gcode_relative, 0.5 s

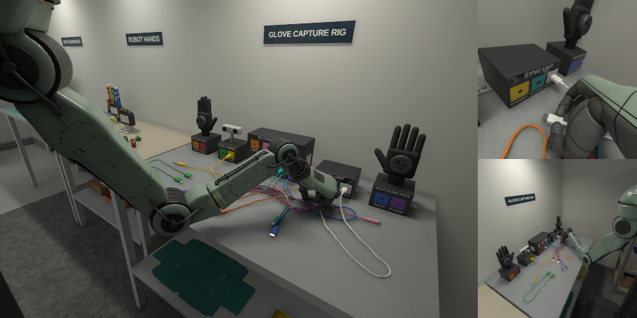R 659 -366 3, 32 12 -94, 39 -92 2, 3, tips 22 39 128, 25 70 131, 8 52 78, -13 50 70. Base. Camera -70 -559 467, 74 53 -40, 59 -81 1

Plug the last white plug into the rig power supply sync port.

G91 G1 X0.1 Y58.7 Z68.2 A0.0 B-0.2 C-8.1 S0.0
M100 (thumb) -1.5 -7.3 6.0
M100 (index) -1.8 6.7 6.1
M100 (middle) 0.0 1.2 -2.7
M100 (ring) 0.0 1.7 -2.3
